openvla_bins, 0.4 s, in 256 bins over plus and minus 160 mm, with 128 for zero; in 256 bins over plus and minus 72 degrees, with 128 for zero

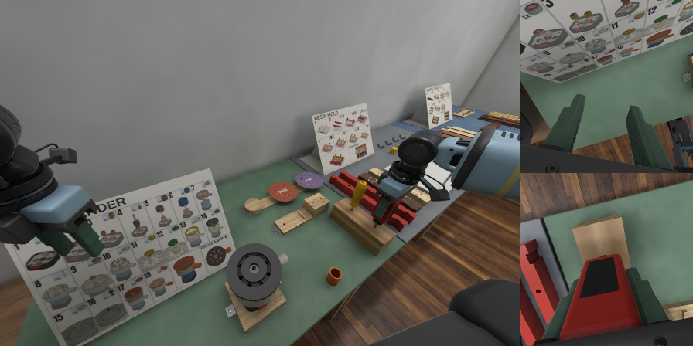R 371 109 546, 1 80 60, -86 31 -41, 42. L -306 127 312, 0 81 59, 100 3 -4, 44. Base. Head -16 36. Camera 566, 0 -80 -59

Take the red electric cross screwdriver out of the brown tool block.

128 120 123 128 128 128 65 128 128 128 128 128 128 103 128 128 128 128 128
